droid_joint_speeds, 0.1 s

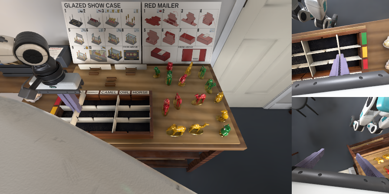R joints 99 83 -75 121 -76 110 -139, 332 -378 245, 0 0 -100, 0 100 0, 128. L joints 52 102 -68 135 85 -74 62, 266 400 74, 0 0 -100, -45 89 0, 3. Torso joints 337. Base. Head 27 53. Camera 136 34 518, 54 28 -80, 46 -89 0

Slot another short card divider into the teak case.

[0.00, 0.00, 0.00, 0.00, 0.00, 0.00, 0.00, 0.00, -0.12, -0.08, -0.14, -0.05, -0.20, 0.17, 0.06, 1.00, 0.000, 0.000, 0.000, 0.00, 0.00, 0.00]
